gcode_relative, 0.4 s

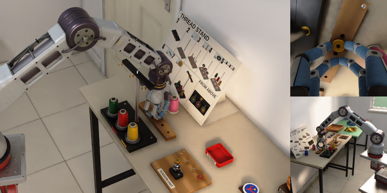R 455 -637 35, 0 0 -100, 64 -77 0, 21, tips 18 -19 145, 18 19 145, -18 6 140, -18 -5 141. Camera -892 -281 1363, 73 -17 -66, -20 -98 3

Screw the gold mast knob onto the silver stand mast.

G91 G1 X0.0 Y0.0 Z1.9 A0.0 B0.0 C0.0 S6.2
M100 (thumb) 0.0 1.9 0.0
M100 (index) 0.0 -2.4 -0.4
M100 (middle) 0.0 0.9 2.1
M100 (ring) 0.0 -0.8 1.1
